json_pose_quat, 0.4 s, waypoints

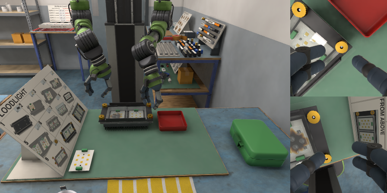R 430 -110 933, -3 -25 -97, -11 -96 25, 36, tips 0 -27 145, 12 26 146, -12 26 146. L 475 133 902, -6 -4 -100, 80 60 -7, 36, tips 0 27 146, 12 -26 146, -12 -26 146. Base. Camera 1183 70 1347, -87 4 -50, 5 100 1
{"right": {"position": [0.430, -0.110, 0.933], "rotation": [0.125, 0.991, -0.055, -0.007], "gripper": 0.036, "thumb": [0.000, -0.027, 0.145], "index": [0.012, 0.026, 0.146], "middle": [-0.012, 0.026, 0.146]}, "left": {"position": [0.475, 0.133, 0.902], "rotation": [0.016, -0.446, -0.895, 0.030], "gripper": 0.036, "thumb": [0.000, 0.027, 0.146], "index": [0.012, -0.026, 0.146], "middle": [-0.012, -0.026, 0.146]}, "base": [0.000, 0.000, 0.000]}

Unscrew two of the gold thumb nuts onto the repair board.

{"right": {"position": [0.375, -0.092, 0.902], "rotation": [0.035, 0.986, -0.164, -0.006]}, "left": {"rotation": [0.016, -0.445, -0.895, 0.030], "index": [0.012, -0.026, 0.147], "middle": [-0.012, -0.026, 0.147]}}
